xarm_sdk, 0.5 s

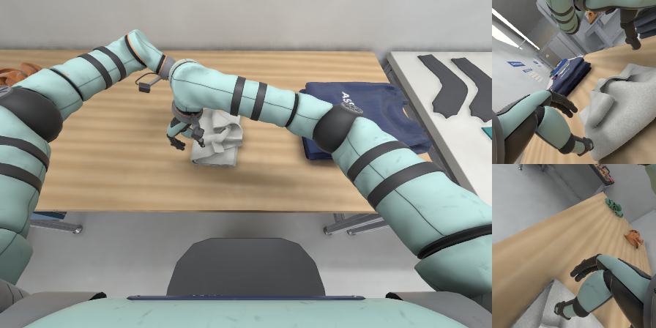R 434 155 886, -1 -24 -97, 6 97 -24, 50, tips 12 8 105, 17 70 105, 3 71 105. L 605 142 888, -1 -24 -97, 6 97 -25, 49, tips 13 -8 104, 18 -70 105, 3 -71 105. Base. Head 0 53. Camera 153 2 1312, 46 0 -89, 0 -100 0
right.set_servo_cartesian([433.8, 154.8, 886.4, -166.0, 0.3, 176.6])
right.set_gripper_position(523)
right.move_thumb(12.5, 8.2, 104.6)
right.move_index(17.5, 70.1, 105.4)
right.move_middle(3.5, 70.7, 105.5)
left.set_servo_cartesian([604.8, 142.3, 888.0, -165.8, 0.0, 176.8])
left.set_gripper_position(521)
left.move_thumb(12.6, -8.3, 104.3)
left.move_index(17.8, -70.0, 104.9)
left.move_middle(3.5, -70.5, 105.3)
base.move(0.0, 0.0, 0.0)
head.move(0.0, 52.7)

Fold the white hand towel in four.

right.set_servo_cartesian([437.7, 156.6, 872.6, -165.9, 0.1, 177.1])
right.set_gripper_position(430)
right.move_thumb(13.5, 15.4, 104.6)
right.move_index(17.5, 64.7, 105.4)
right.move_middle(3.5, 67.2, 105.5)
left.set_servo_cartesian([604.1, 144.3, 873.2, -165.2, 0.0, 176.2])
left.set_gripper_position(423)
left.move_thumb(12.7, -16.8, 104.3)
left.move_index(17.8, -64.6, 105.9)
left.move_middle(3.5, -68.1, 105.4)
base.move(-0.2, 0.0, 0.0)
